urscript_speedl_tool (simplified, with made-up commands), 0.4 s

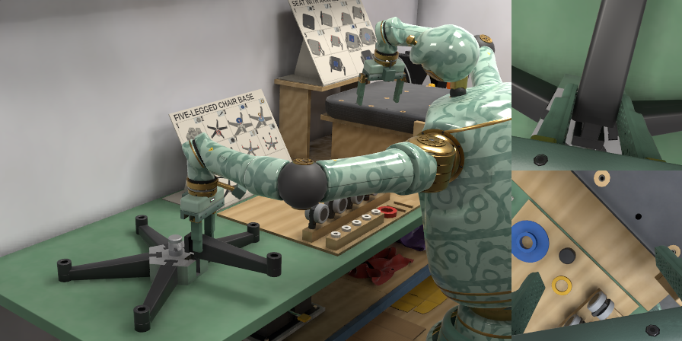R 366 484 2080, -7 97 22, 95 0 30, 110. L -115 667 1457, -1 100 1, -46 1 -89, 39. Base. Camera 758, 0 32 95, 100 0 0

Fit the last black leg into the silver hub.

right: speedl(in_tool([0.000, 0.000, 0.000, 0.00, 0.00, 0.00]), a=5)
right: rq_move(0)
left: speedl(in_tool([0.004, 0.001, 0.012, -0.01, 0.02, -0.02]), a=5)
left: rq_move(188)
set_base([0.000, 0.000, 0.000])
